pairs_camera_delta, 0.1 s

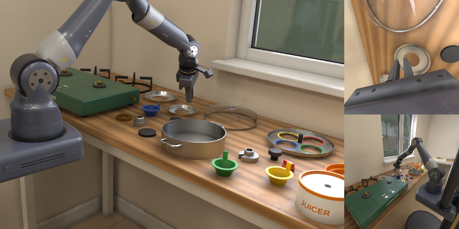R 68 -65 1537, 5 78 63, -29 61 -73, 13. Base. Camera 1350, 5 -94 -33

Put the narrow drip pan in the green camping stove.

position x=-12 y=-13 z=-24 | base forward=+0 left=+0 turn_left=+0.0
